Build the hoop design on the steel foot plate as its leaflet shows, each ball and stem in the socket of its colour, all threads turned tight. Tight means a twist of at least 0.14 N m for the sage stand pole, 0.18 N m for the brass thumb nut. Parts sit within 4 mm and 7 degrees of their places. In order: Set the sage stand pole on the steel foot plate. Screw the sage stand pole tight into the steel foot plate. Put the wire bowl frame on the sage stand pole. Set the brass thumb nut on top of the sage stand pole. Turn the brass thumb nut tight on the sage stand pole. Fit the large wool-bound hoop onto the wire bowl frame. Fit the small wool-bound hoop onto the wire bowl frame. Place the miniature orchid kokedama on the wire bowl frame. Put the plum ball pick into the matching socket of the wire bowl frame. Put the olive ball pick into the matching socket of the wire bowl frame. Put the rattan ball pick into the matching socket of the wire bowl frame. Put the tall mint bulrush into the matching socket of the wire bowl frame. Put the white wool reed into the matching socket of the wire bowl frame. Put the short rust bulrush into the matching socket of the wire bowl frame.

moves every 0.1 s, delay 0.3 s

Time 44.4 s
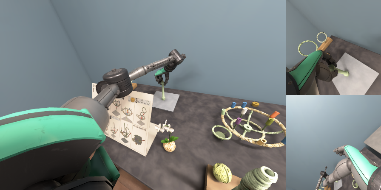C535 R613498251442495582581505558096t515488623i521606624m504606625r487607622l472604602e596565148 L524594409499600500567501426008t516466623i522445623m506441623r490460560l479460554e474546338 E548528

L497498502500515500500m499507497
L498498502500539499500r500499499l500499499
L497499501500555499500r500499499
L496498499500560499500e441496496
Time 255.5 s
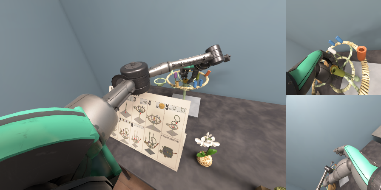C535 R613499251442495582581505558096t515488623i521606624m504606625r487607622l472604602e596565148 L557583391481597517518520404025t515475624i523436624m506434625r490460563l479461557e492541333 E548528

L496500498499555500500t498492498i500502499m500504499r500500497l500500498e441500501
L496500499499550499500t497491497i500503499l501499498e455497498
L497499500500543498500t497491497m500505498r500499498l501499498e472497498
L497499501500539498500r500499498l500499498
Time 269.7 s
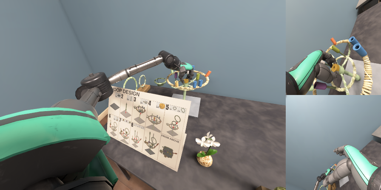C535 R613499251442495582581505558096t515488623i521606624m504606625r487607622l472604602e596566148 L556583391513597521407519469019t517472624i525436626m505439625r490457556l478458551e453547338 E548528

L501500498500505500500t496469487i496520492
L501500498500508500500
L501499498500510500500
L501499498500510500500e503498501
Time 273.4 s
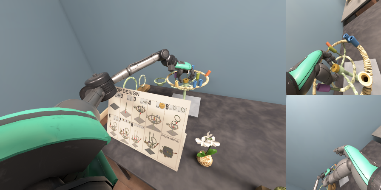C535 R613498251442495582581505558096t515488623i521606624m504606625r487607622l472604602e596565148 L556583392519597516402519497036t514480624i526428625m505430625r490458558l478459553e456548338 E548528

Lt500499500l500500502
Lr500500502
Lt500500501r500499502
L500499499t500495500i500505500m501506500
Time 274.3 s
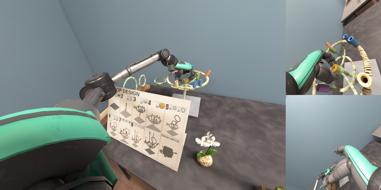C535 R613498251442495582581505558096t515488623i521606624m504606625r487607622l472604602e596565148 L556583391518597516402519497025t515474624i524434625m507435625r490460566l478461559e456548338 E548528

L500499500501499500500t506458480i497519493m500519491
L501498500500498500500t505461481i498519493r500500497
L502498499500495500500t505460481i497522492m499519492r500500497l500500498
L502498498500492500500m498519491l500500498
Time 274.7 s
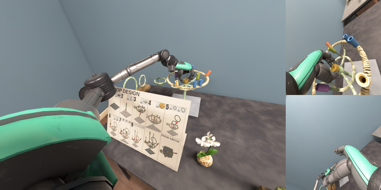C535 R613498251442495582581505558096t515488623i521606624m504606625r487607622l472604602e596565148 L556583391519597517402520496021t515471624i524434625m505436624r490460564l479461558e455548338 E548528

L501498498500487500500t505460480r500500497l500499498
L501499499500483499500r500500497l501499498
L501499499501482499500
L501498499501482500500t510460480r500499497l500499498
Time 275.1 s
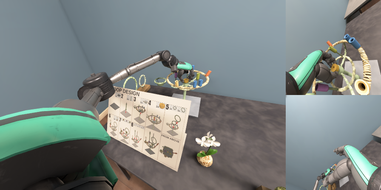C535 R613498251442495582581505558096t515488623i521606624m504606625r487607622l472604602e596565148 L556583391516597518403519487019t513471624i524435625m504438624r491460561l479460555e454547338 E548528

L501498500500481500500
L500498500500481500500
L500498500500481500500t515461481i496516494m500518492r499499499l500499499
L500498500501480500500
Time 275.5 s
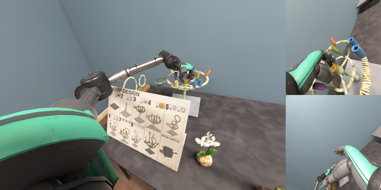C535 R613498251442495582581505558096t515488623i521606624m504606625r487607622l472604602e596565148 L556583391511597522409519463018t508470623i524438624m505437624r491460558l479459553e452546338 E548528

L499498500501480500500t517462482i497515494m500517492r499499499
L499498499500480500500t517463483r500499499l500500499e510497501
L500498499500480500500t515464483i497516494m500516492r500498499
L501498499500481500500t513465484
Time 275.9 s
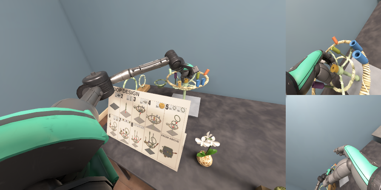C535 R613498251442495582581505558096t515488623i521606624m504606625r487607622l472604602e596565148 L556583391505597525423520439018t508470623i524438624m505437625r490459557l478458552e454546338 E548528

L502498498500486500500t509465483i496520492m500514493
Lt506464483i497522492
Lt504463482i497523491
Lt504462481i497524491m501514493
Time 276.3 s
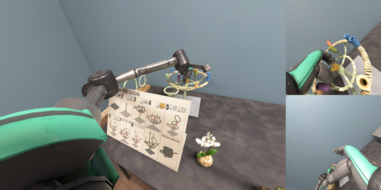C535 R613498251442495582581505558096t515488623i521606624m504606625r487607622l472604602e596565148 L556583391498597525443520420019t518470624i523434625m505440624r490457556l478458551e459545338 E548528

hold
L502499499501505500500
L502499499500513500500t503462481
L502499499500519499500
L502499499500520499500t502463482i497523491m499514493
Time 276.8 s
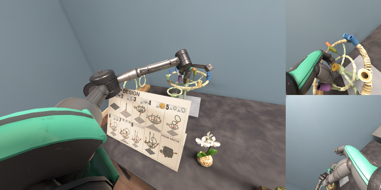C535 R613498251442495582581505558096t515488623i521606624m504606625r487607622l472604602e596565148 L556583391497597525445519418019t519470624i523434625m506439624r490457556l478458551e461546338 E548528

L502499499500520499500
L502499499500520499500
L502499499500521499500t502464483i496522491
L502499499500520499500
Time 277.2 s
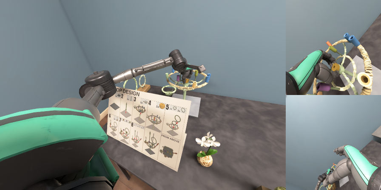C535 R613498251442495582581505558096t515488623i521606624m504606625r487607622l472604602e596565148 L556583391502597525429519432019t518470624i524434625m507439624r490457556l478458551e456546338 E548528

L502499499500520499500e496497500
L502499499500520499500
L502499499500520499500
L502499499500520499500
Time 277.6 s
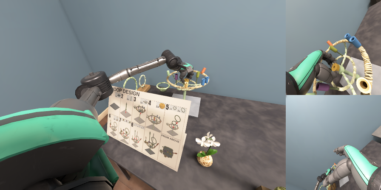C535 R613498251442495582581505558096t515488623i521606624m504606625r487607622l472604602e596565148 L556583391509597523413519454019t517470624i524434625m506439624r490457556l478458551e453546338 E548528

L502499499500515499500
L502499498500508499500
hold
hold
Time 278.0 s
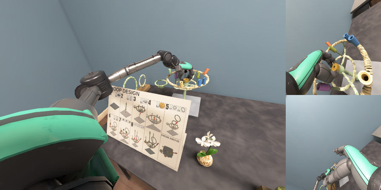C535 R613498251442495582581505558096t515488623i521606624m504606625r487607622l472604602e596565147 L556583391515597520404519480019t518470624i524434625m506439624r490457556l478458551e453545338 E548528

L502499498500508499500t499463483m499513494
L502499498500514499500
L503499498500512499500
hold
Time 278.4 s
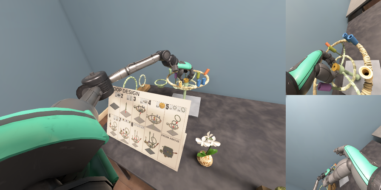C535 R613498251442495582581505558096t515488623i521606624m504606625r487607622l472604602e596565147 L556582392516597519403519486019t519470624i524434625m506440624r490457556l478458551e454546338 E548528

hold
Lt497463483m500512494
L502499498500502499500
L502499498500505499500
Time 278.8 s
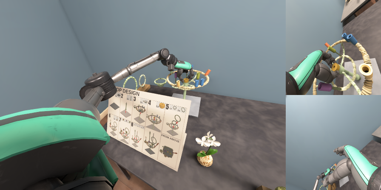C535 R613498251442495582581505558096t515488623i521606624m504606625r487607622l472604602e596565147 L556582392518597516402519498018t519470624i524434625m505440624r490457556l478458551e456547338 E548528

L502499498500509499500
L503499498500511499500
L503499498500511499500t497464483
L502499498500508499500
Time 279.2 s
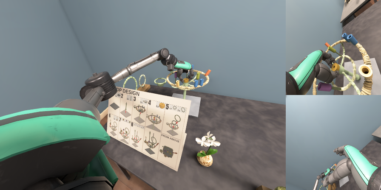C535 R613498251442495582581505558096t515488623i521606624m504606625r487607622l472604602e596565148 L556582392519597516402519500018t518470624i524434625m505440624r490457556l478458551e457547338 E548528

hold
Lt495463482i497524491
hold
L500499499500500500500
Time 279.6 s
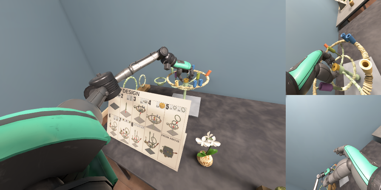C535 R613498251442495582581505558096t515488623i521606624m504606625r487607622l472604602e596565147 L556582392520597513403519512018t519470624i523433625m505441624r490457556l478458551e460548338 E548528

Lt494462482i498525490
hold
hold
L500499500500500500500t493463482
hold
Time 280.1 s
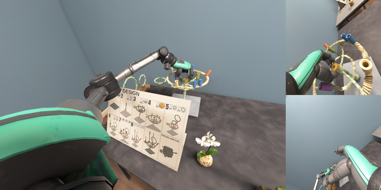C535 R613498251442495582581505558096t515488623i521606624m504606625r487607622l472604602e596565148 L556583392519597513402518511018t519470624i523433625m505441624r490457556l478458551e460548338 E548528

hold
hold
Lt495464483i497524491
L501499499501502499500t495482494i499512497m501506498
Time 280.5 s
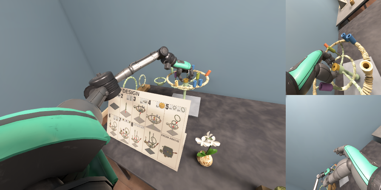C535 R613498251442495582581505558096t515488623i521606624m504606625r487607622l472604602e596565148 L556582392519597513402518510018t518470624i524433626m505440624r490457556l478458551e460548338 E548528

L502498498501503498500t500501500i499500500m500500501
L502498498501504498500i499499500m500499500
L502499498t499501500i500498500m499498500
Lt499500499i500498499m500497499
Lt499501499i500496499m500496499
Lt498507500i500492500m501488500r500501502l500501501
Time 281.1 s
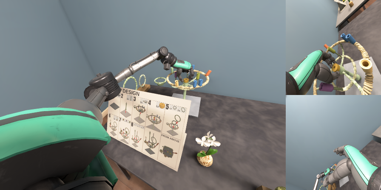C535 R613498251442495582581505558096t515488623i521606624m504606625r487607622l472604602e596565147 L556582392521597514403519513023t519474624i523432626m505439625r490457556l478458551e460548338 E548528

Lt497509500i500491500m501485500r500502506l501502505
Lt496509500i500495500m501489501r500502504l500502504
Lt498503500i500499500r500501507l501502506
Li500501500r500501505
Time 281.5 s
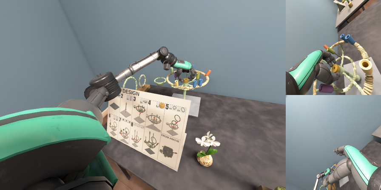C535 R613498251442495582581505558096t515488623i521606624m504606625r487607622l472604602e596565148 L557582391522597514403520514035t518478624i524426625m505431625r490457557l478459551e460548338 E548528

Lm501500500r500501505l501500504
Lt500499500i500501500r500500502l500500502
L500499500r500500501
hold
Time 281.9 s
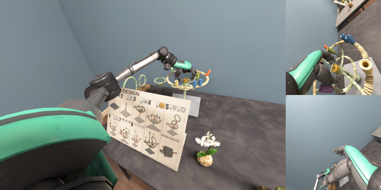C535 R613498251442495582581505558096t515488623i521606624m504606625r487607622l472604602e596565148 L557582391522597514403520514046t515484624i524423625m506423625r490459564l479461558e460548338 E548528

L500498500
hold
hold
L500495499
L500488499
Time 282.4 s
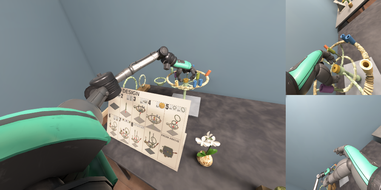C535 R613498251442495582581505558096t515488623i521606624m504606625r487607622l472604602e596565148 L557582391521597514403520514045t515483624i524424625m507423625r490460566l478461559e460548338 E548528

L499479500
L499471500
L495467494
L488467483
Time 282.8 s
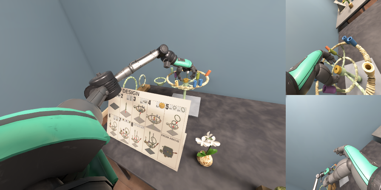C535 R613498251442495582581505558096t515488623i521606624m504606625r487607622l472604602e596565148 L557579391522597514403520514045t515483624i524424625m507423625r490460566l478461559e460547338 E548528

L481472476
L479477473
L480483475e471493495
L483486478
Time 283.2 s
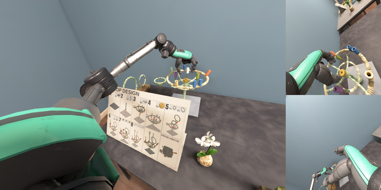C535 R613498251442495582581505558096t515488623i521606624m504606625r487607622l472604602e596565148 L553565387522597514403520514045t515483624i524424625m507423625r490460566l478461559e457543338 E548528

L486488482
L489491485
L493494490
L497497496
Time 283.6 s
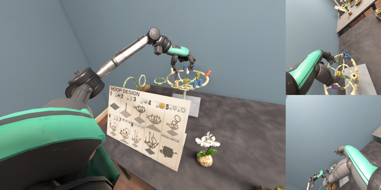C535 R613498251442495582581505558096t515488623i521606624m504606625r487607622l472604602e596565148 L546558377522597514403520514045t515483624i524424625m507423625r490460566l478461559e445541337 E548528

hold
hold
hold
R499496499 L500496499
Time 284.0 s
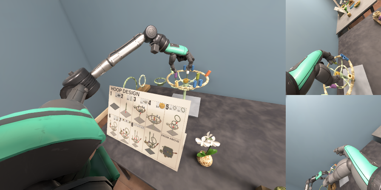C535 R613498251442495582581505558096t515488623i521606624m504606625r487607622l472604602e596565148 L543556373522597514403520514045t515483624i524424625m507423625r490460566l478461559e441540335 E548528

R498488498e499490500 L499487499e503500499
R498479498501500499500e497480499 L498478499500500499500e506497498
R498472498e497473498 L498472499e508493497
R498474499e498472499 L499474499e511493497
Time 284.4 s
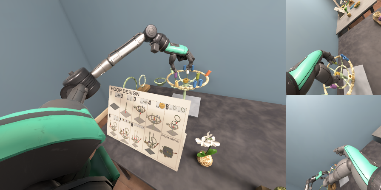C535 R613497251442495582581505558096t515488623i521606624m504606625r487607622l472604602e596565148 L544555373522597514403520514045t515483624i524424625m507423625r490460566l478461559e441540335 E548528

R500477500e497475499 L500478500e510491497
R502480501e497476499 L501480501e509490496
R502483502499500501500e497478499 L501483501e510491496
R501487502e495481498 L501488500e510494495
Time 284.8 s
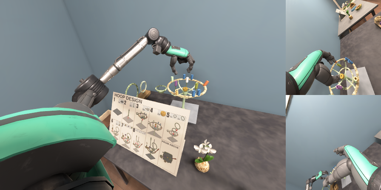C533 R616497253442495582582504558096t515488623i521606624m504606625r487607622l472604602e599566151 L548554376523596514403521515045t515483624i524424625m507423625r490460566l478461559e449549339 E548528

R502494501e495488498 L501495501500500501500e509499495
R502500501 L500501501e506503498
hold
L501500500
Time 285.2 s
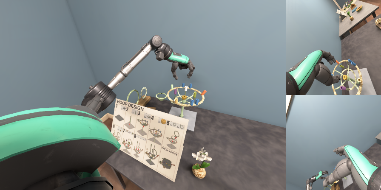C532 R620500257443495582582505558096t515488623i521606624m504606625r487607622l472604602e601567153 L552558380522597513403520515045t515483624i524424625m507423625r490460566l478461559e457556340 E548528

hold
hold
B498505500
B495514500
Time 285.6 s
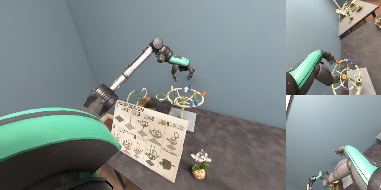C532 R620501257443495582582505557096t515488623i521606624m504606625r487607622l472604602e600566152 L552560380522597513403519515045t515483624i524424625m507423625r490460566l478461559e458557339 E548528

B491525500
B488534500
B486540500
B486541500
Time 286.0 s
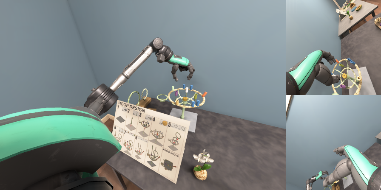C531 R621502257443495582582505557096t515488623i521606624m504606625r487607622l472604602e600566153 L552559380521597514403519515045t515483624i524424625m507423625r490460566l478461559e458557340 E548528

B486539499
B488534499
B492525500
B496513500
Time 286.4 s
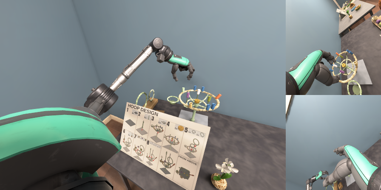C532 R620501257443496582582505557096t515488623i521606624m504606625r487607622l472604602e603566151 L552559380522597513403520515045t515483624i524424625m507423625r490460566l478461559e461557338 E548528

hold
hold
hold
hold
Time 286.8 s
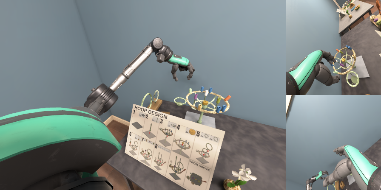C532 R620501257443496582582505557096t515488623i521606624m504606625r487607622l472604602e602566152 L552559380522597513403520515045t515483624i524424625m507423625r490460566l478461559e460557338 E548528

hold
hold
hold
hold
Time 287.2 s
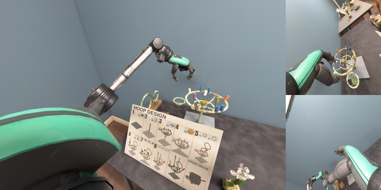C531 R620501257443495582582505557096t515488623i521606624m504606625r487607622l472604602e600566153 L552559380522597514403520515045t515483624i524424625m507423625r490460566l478461559e458557340 E548528

R500500499
hold
hold
Rr500498500
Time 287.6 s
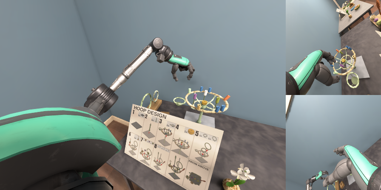C531 R620501257443495582582505557096t515488623i521606624m504606625r487607622l472604602e600566153 L552559380522597514403520515045t515483624i524424625m507423625r490460566l478461559e458557340 E548528

Ri501500500m501500500r500475500l501490505
Ri502500500m502500500r501445484l504460505
Rr502440459l507438484
R500499500i502500500r502460446l506447458
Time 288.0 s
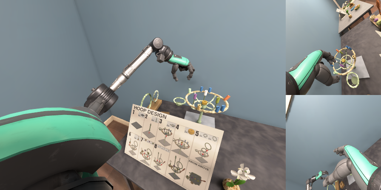C532 R620501257443495582582505557096t515488623i521606624m504606625r487605622l472604602e600566152 L552559380522597513403520515045t515483624i524424625m507423625r490460566l478461559e458557339 E548528

Rl503474456
hold
Rr501500495l500500492
R499499502t500503501i500494501m500497500l501500495 L502501500
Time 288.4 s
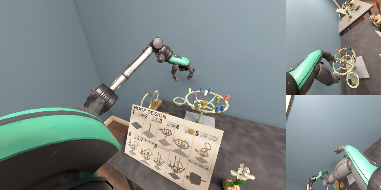C532 R620501257443495582582505557096t515488623i523605624m506606625r489540576l479539578e600566153 L552559380522597514403520515045t515483624i524424625m507423625r490460566l478461559e458557339 E548528

R498497509498500503500t500505501i500492501m500495500r500500499 L508505500
R497494517496499505500i500493501 L516510501500499500500
R496491525494499508500t500505501i500495500m500495500 L525516501500498500500
R496489533492499510500t500506500i500495500m500495500 L533522502500498500500
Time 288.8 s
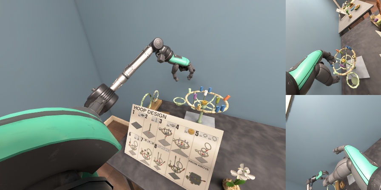C531 R620501258443495582582506557096t515489623i524602625m506605625r490540566l479538562e601566153 L553560380522597514403520515045t515483624i524424625m507423625r490460566l478461559e459557340 E548528

R495486541491499512500t500506500m500495500 L540526502500497500500
R492485547490500513500i500496500m500495500 L545529502500497500500
R489487552489502512500t500505500i500495500m501495500 L546530502500497500500
R487490553489504509500t500506500m501495500 L543529502500497499500
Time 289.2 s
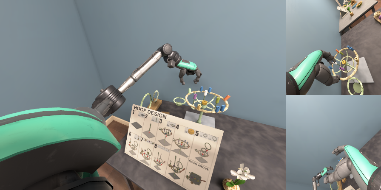C531 R619497270442496581579521558085t515496625i524594626m506598625r490540566l479539560e606557159 L564567381521597514403519513045t515483624i524424625m507423625r490460566l478461559e466559339 E548528

R485496553490507506500i500495500m500495500 L537528501501497499500
R484501552492510503500t500505500i500495500m500495500 L530527501
R483507551493512499500t500505500m500495500 L521526501501498500500
R482511549493514495500t500505500i500495500m500495500 L513525501
